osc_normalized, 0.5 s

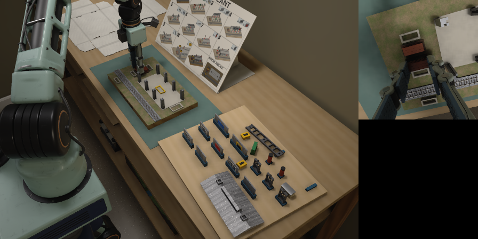R 454 439 60, 0 0 -100, -2 -100 0, 33. Base. Camera 22 -524 871, 37 58 -73, 83 -55 -2

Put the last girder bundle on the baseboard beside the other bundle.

[0.000, 0.001, -0.043, 0.000, 0.000, 0.000, 1.00, 0.000, 0.000, 0.000]
